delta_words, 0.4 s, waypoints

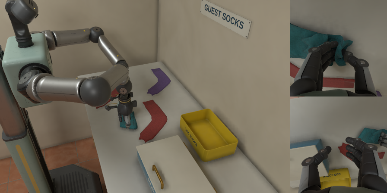R -102 836 936, -1 100 7, -28 -7 96, 38, tips 0 -29 145, 23 27 146, 0 27 146, -23 27 146. L -133 996 1225, 1 100 -6, -27 7 96, 7, tips 0 13 145, 23 -10 146, 0 -11 146, -23 -11 147. Base. Camera 1017, 0 58 81, 100 1 0

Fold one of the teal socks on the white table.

R away 1 cw 1 open 1t500500500i500500500m500500500r500500500 L down 3 near 3 tipaway 0 close 7t500497500i500506500m500507500r500508500 B500501500
